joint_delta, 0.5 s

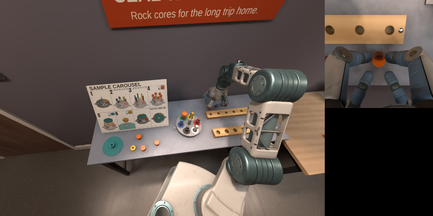R joints 9 -36 33 96 0 52 -56, 598 165 54, 0 0 -100, 12 99 0, 39, tips 0 -29 158, 29 0 157, 0 29 157, -28 0 158. Torso joints 553. Base. Head 31 55. Camera 2 200 714, 49 29 -82, 51 -86 0

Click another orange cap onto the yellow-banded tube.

R501499534510500456500501t500500500i501500500m500501500r499500500
